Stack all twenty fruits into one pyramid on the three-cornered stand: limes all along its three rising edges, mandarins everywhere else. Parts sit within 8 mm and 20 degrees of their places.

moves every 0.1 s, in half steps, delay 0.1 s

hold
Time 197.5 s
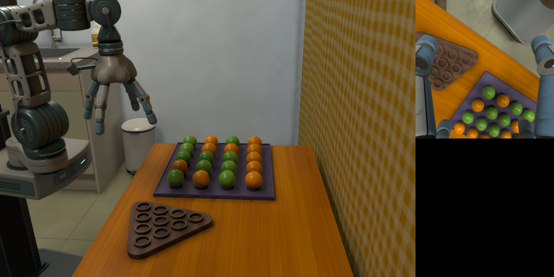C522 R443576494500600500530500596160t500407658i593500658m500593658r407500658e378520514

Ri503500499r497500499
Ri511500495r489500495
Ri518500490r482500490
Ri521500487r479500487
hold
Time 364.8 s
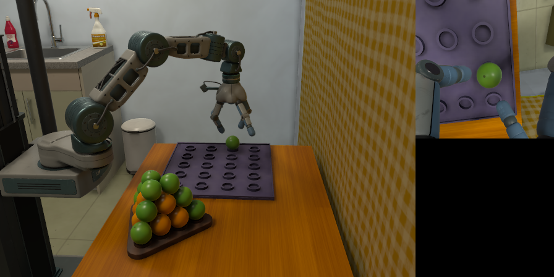C522 R521618579500600500587500549057t500462657i624500638m500538657r376500638e460542542

hold
R500502500500500500500
hold
hold
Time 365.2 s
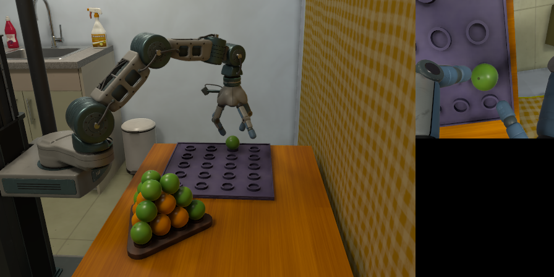C522 R521619580500600500587500549057t500462657i624500638m500538657r376500638e460543543

R500518500
R500536500
R500544500
R498538499t500504500m500495500
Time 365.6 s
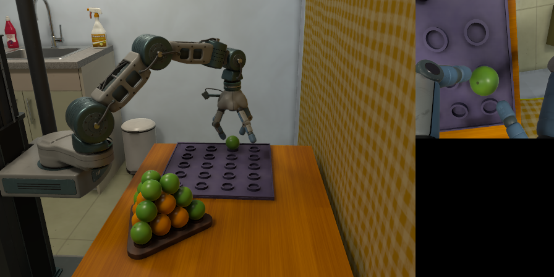C522 R521624580500600500587500549057t500462657i624500638m500538657r376500638e461544543

R498526499
R500514500t500504500
R500506500t500504500m500495500
Rt500504500m500495500
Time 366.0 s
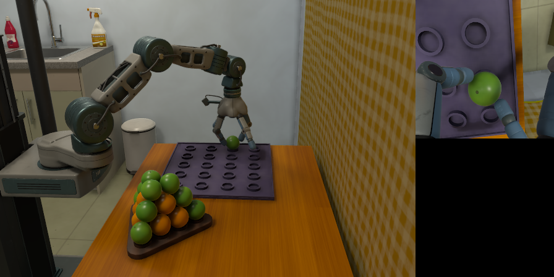C522 R521629580500600500587500549048t500466657i624500638m500533657r376500638e462545543

Rt500504500
Rt500501499m500498499
Rt500504498i498500502m500493497r503500503
R500498500t500505498i494500506m500491496r507500506
R500484500i493500506
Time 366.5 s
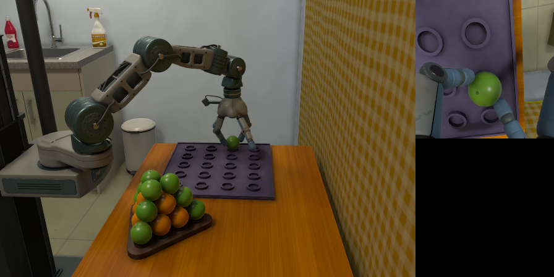C522 R521629580500600500587500549044t500468657i623500639m500531657r377500639e462545543

R498468496t500506498i492500506r507500505
R490456478i493500506r507500505
R481448457i493500505r507500505
R470448434i493500505r507500505
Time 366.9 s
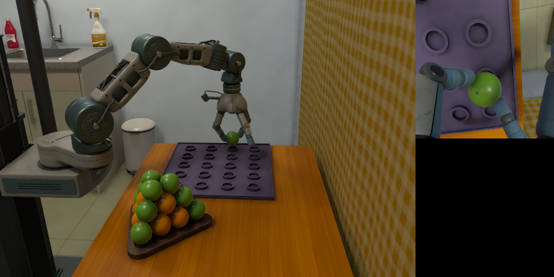C522 R520622577500600500587500549043t500468657i614500646m500531657r386500646e458541539

R463452418t500505499i494500504r507500505e453470438
R458458408i494500504r507500504e446468434
R458464405502502501500i495500503r507500504e446466434
R458468408m500492498r508500504e443468438
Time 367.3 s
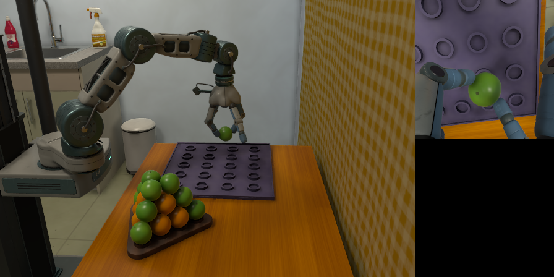C522 R512613559501600500587499548042t500469657i607500651m500530657r394500651e446533526

R458468405r507500504e445474442
R456468404499500502500i498500501r506500503
R458468405
R458468405t500505498i497500501m500491497
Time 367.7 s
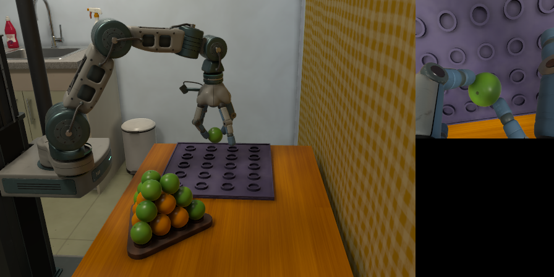C522 R503606539501600500588499548042t500469657i604500653m500530657r401500655e434528514

R458470405
R458470405499502502500i497500501
R458468405i496500502
R458468405
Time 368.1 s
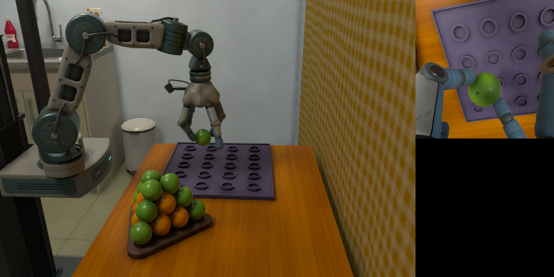C522 R494600519500600500588500548042t500469657i601500654m500530657r402500656e422524505

R456470407
R456470407
R458468405
R458468405
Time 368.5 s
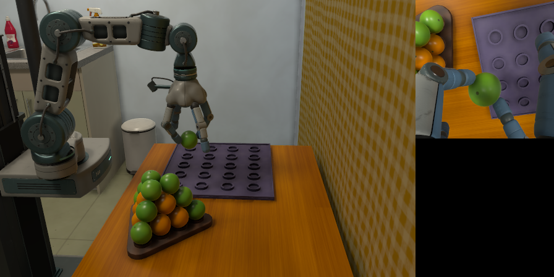C522 R485593499500600500588500547042t500469657i598500656m500530657r402500656e411522499

R459470407
R458472405
R458476408
R461486416500502500500
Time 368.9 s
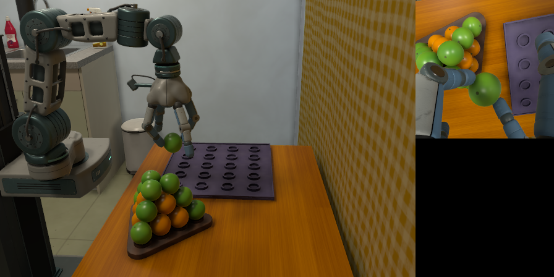C522 R476587479500600500588500547042t500469657i598500656m500530657r402500656e405521495

R468496430e483506480
R479508450
R488516471
R495512488
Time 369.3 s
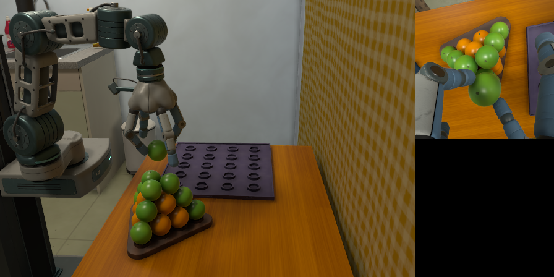C522 R470587465500600501588500547042t500469657i598500656m500530657r402500656e402522491

hold
hold
hold
R502514501
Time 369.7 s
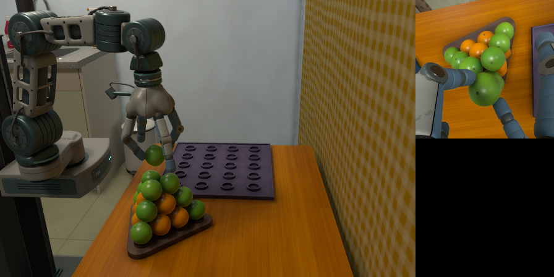C522 R469588464500600500588500547042t500469657i598500656m500530657r402500656e402522491

R502528501
R502534501
R499530502
R498522499
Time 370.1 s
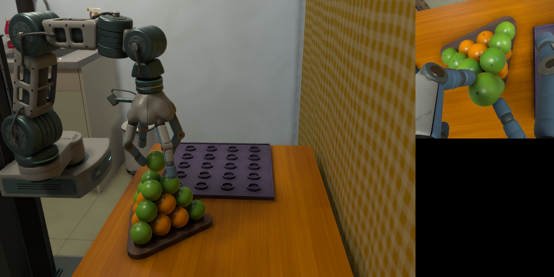C522 R469594465500600500588500547042t500469657i598500656m500530657r402500656e403522491

R500516500t500504499m500493498
R500508500t500501499m500498499
Rt500499500m500501500
Rt500497500m500503500
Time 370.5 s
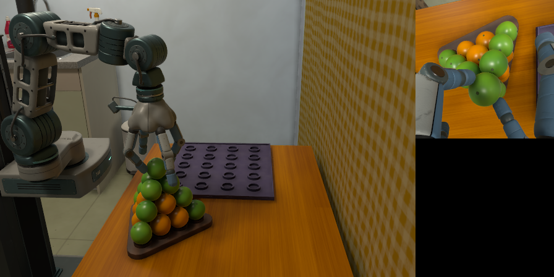C522 R469597465500600500588500547043t500468657i598500656m500531657r402500656e403522491

Rt500495500m500505500
Rt500494501i513500493m500507500r488500493
Ri517500490m500505500r485500491
Ri517500490r481500488
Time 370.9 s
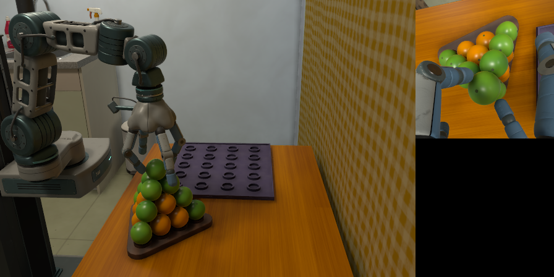C522 R469596464500600500588500547054t500463657i603500653m500536657r398500653e403522491

R500498500i513500491m500501500r484500489
R500486500i511500491r488500492
R500472500r492500494
R496454505i506500495
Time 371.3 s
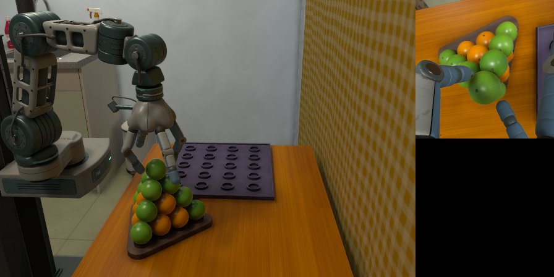C522 R469594464500600500588500547057t500462658i620500642m500538657r379500641e402522491

R489442509r498500498
R472434523
R454436535
R441446544
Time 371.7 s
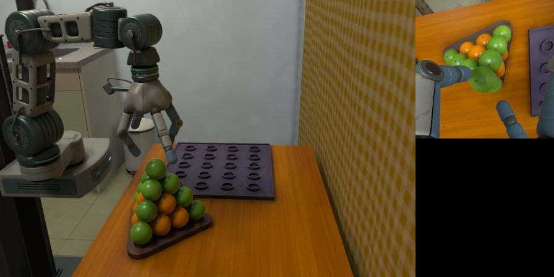C522 R465582468500600500588500547057t500462658i624500639m500538657r376500639e396520494

R436460550
R438470547
R446476541
R461484530
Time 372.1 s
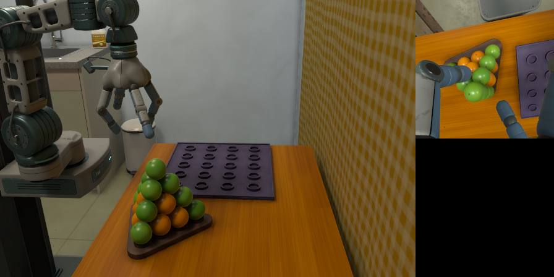C522 R452573478501600500588499547057t500462658i624500638m500538657r376500639e382519499

R473490522
R485494511
hold
hold
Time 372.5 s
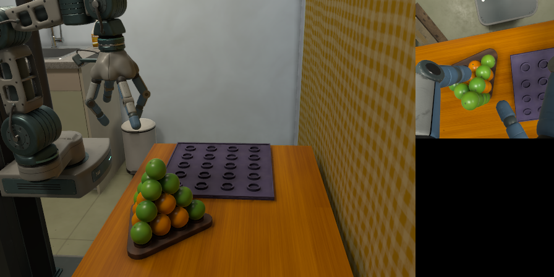C522 R447571481500600500588500547057t500462658i624500638m500538657r376500639e379519500

hold
hold
hold
hold
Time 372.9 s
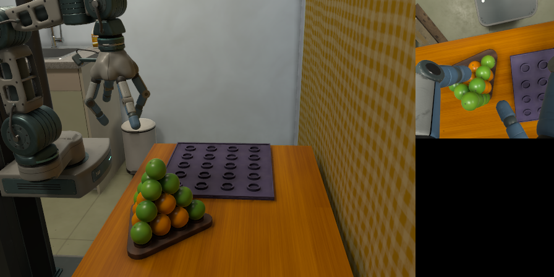C522 R447571481500600500588500547057t500462658i624500638m500538657r376500639e379519500

hold
hold
hold
hold
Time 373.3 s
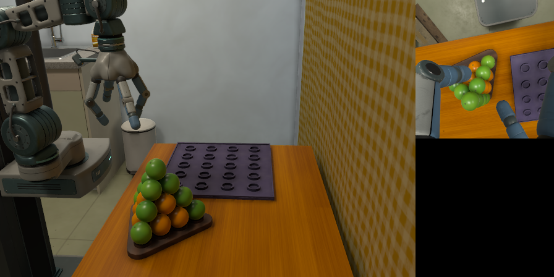C522 R447571481500600500588500547057t500462658i624500638m500538657r376500639e379519500

hold
hold
hold
hold
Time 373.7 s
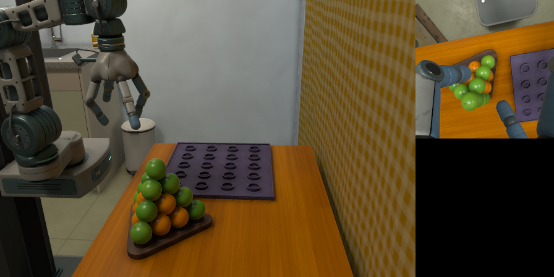C522 R447571481500600500588500547057t500462658i624500638m500538657r376500639e379519500

done
